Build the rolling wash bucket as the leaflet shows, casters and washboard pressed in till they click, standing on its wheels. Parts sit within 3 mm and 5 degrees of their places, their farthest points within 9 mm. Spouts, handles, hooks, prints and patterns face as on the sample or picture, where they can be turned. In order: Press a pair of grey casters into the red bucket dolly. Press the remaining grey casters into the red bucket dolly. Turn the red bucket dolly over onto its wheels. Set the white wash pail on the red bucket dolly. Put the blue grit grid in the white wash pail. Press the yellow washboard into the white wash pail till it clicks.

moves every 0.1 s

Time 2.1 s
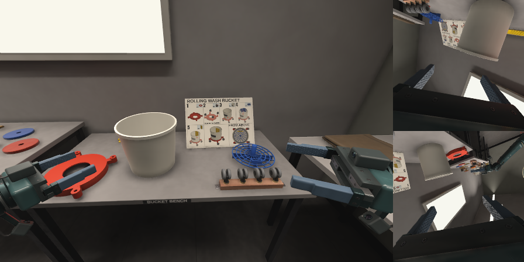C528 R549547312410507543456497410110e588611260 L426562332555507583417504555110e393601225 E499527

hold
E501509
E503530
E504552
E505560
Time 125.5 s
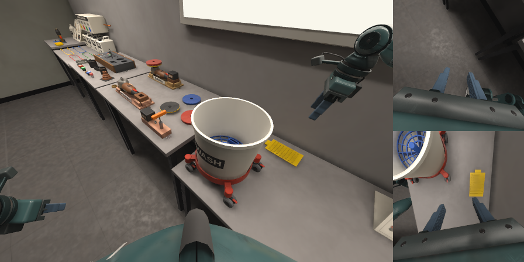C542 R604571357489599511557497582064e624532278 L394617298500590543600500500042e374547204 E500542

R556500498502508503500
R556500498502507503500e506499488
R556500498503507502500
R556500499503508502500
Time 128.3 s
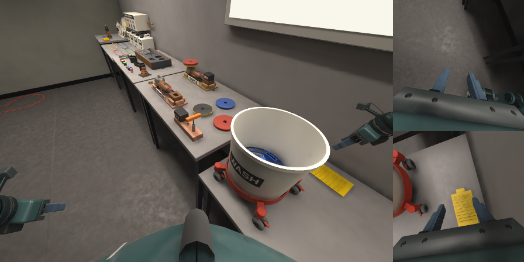C542 R649611356483594529586500551064e629547269 L395617298501591542600500500042e375547205 E500542

B505504515
R502500498
hold
R500500500
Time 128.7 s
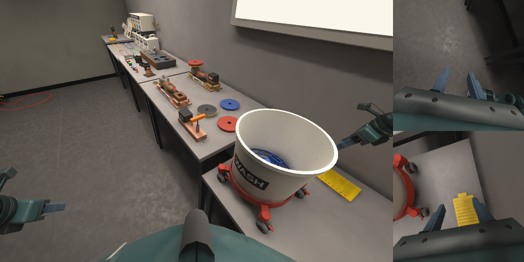C542 R649611356483594530586500550064e628547271 L394617298500590543600500500042e374547204 E500542

hold
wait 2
R500501500 L500501500
R500505500e500505500 L500505500e500505500
R500512500e500512500 L500512500e500512500
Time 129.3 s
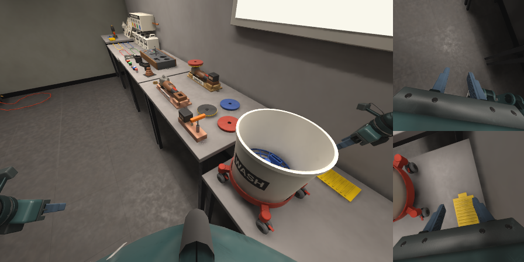C542 R649611356483594530586500551064e628547271 L394617298500590543600500500042e374548205 E500542

R500520500e500519500 L500519500e500519500
R500525500e500523501 L500525500e499522501
R500528500e499526501 L500529500e499523502
R500524500e500523500 L500524500e500521501
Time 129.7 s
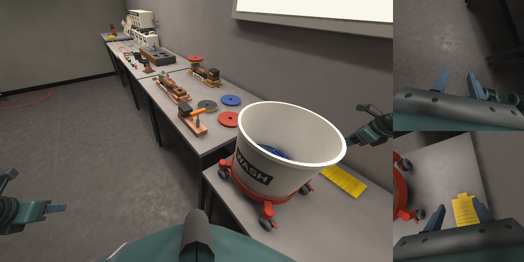C542 R649612356483594530586500551064e628547271 L395619298500591542600500500042e374547205 E500542

R500521500e500521500 L500521500e500521500
R500521500e500521500 L500521499e500522499
R500522500e500522500 L500522500e500523500
R500522500e500523500 L500522500e500523500
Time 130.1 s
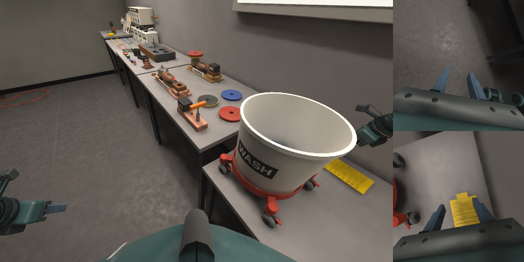C542 R649612356483594530586500551064e628547272 L394619298500591542600500500042e374547205 E500542

R500520500e500522499 L500520500e500522499
R500514500e501518499 L499514500e501521497
hold
hold
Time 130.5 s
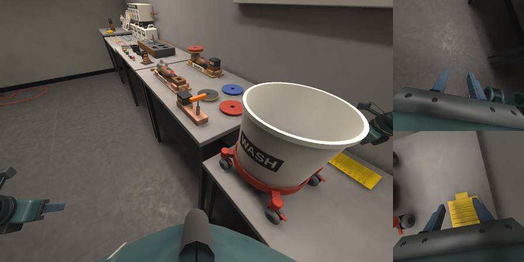C542 R649610356483594530586500551064e628546271 L394616298500591542600500500042e374547204 E500542

hold
R500502500
hold
R500502500
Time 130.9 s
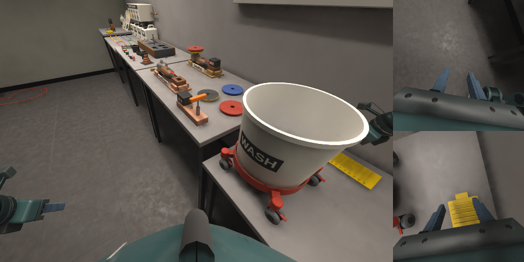C542 R649610356483594530586500551064e628546271 L394617298500591542600500500042e374547204 E500542

R501506502
R502511504
R502519506499501499500
R501523508
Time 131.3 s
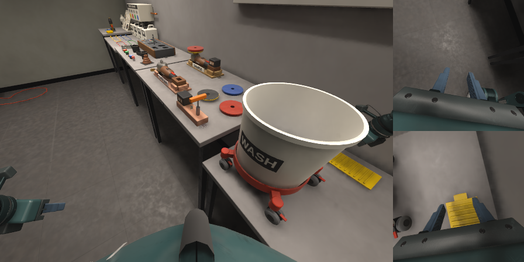C542 R649614357483594529587500550064e626548274 L394617298500591543600500500042e374547204 E500542

R499525509
R498524508
R498522507
R498519506
